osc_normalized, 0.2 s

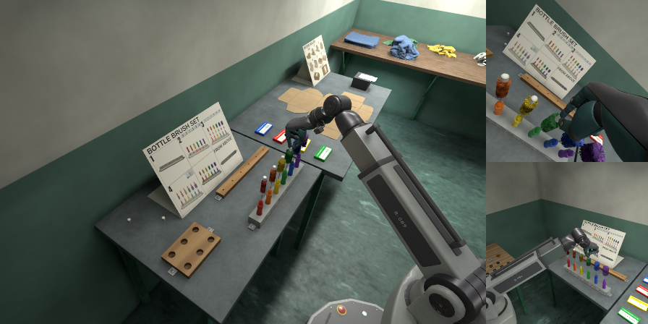R 638 -216 243, 0 0 -100, 100 3 0, 0, tips 16 40 122, 21 54 121, 6 37 87, -9 31 79, -18 32 71. Base. Camera 353 583 874, 39 -64 -66, -82 -57 6

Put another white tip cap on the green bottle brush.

[0.004, 0.000, 0.064, 0.000, 0.000, 0.000, 1.00, 0.000, -0.018, 0.000, 0.000, 0.000, 0.000, 0.000, 0.000, 0.000, 0.000, 0.000, 0.000, 0.000, 0.000, 0.000, 0.000, 0.000, 0.000]
